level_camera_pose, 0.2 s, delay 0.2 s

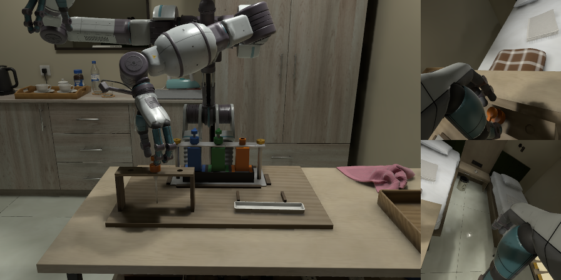R -532 13 1273, 0 100 0, -44 0 -90, 119, tips 21 -14 152, 30 130 154, 6 130 155. L -157 352 947, 0 100 0, -68 0 73, 45, tips 21 -24 153, 34 -90 155, 9 -90 155. Base. Camera 535, 0 31 95, 100 0 0
R367503568500600500456500410119t500500500i500500500m500500500 L461588487500600500432500573045t500500500i500500500m500500500 B500500500

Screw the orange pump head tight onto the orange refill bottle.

L461595487500600500432500573032t500494500i500508500m500509499
